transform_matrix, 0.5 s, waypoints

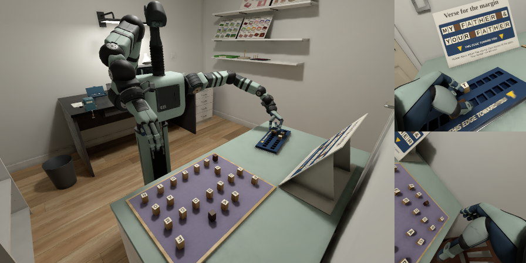R 482 -291 302, 0 0 -100, 100 0 0, 81, tips 13 -10 103, 18 89 104, 3 90 105, -11 90 102. L 476 519 67, 11 -55 -83, -98 -20 0, 16, tips 13 -19 104, 13 -59 105, 6 -37 62, -8 -34 55. Base. Camera 924 -498 561, -67 59 -45, 66 75 -1
right matrix: 0.000 1.000 -0.003 0.482 1.000 0.000 0.000 -0.291 0.000 -0.003 -1.000 0.302; gripper: 0.081; thumb: 0.013 -0.010 0.103; index: 0.018 0.089 0.104; middle: 0.003 0.090 0.105; ring: -0.011 0.090 0.102
left matrix: 0.168 -0.979 0.114 0.476 -0.810 -0.203 -0.550 0.519 0.561 0.000 -0.827 0.067; gripper: 0.016; thumb: 0.013 -0.019 0.104; index: 0.013 -0.059 0.105; middle: 0.006 -0.037 0.062; ring: -0.008 -0.034 0.055
base: 0.000 0.000 0.000

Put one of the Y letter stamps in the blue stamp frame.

right matrix: 0.000 1.000 -0.002 0.483 1.000 0.000 0.001 -0.291 0.001 -0.002 -1.000 0.303
left matrix: 0.132 -0.988 0.080 0.486 -0.908 -0.153 -0.390 0.339 0.398 -0.021 -0.917 0.083; gripper: 0.020; thumb: 0.013 -0.017 0.104; index: 0.013 -0.062 0.105
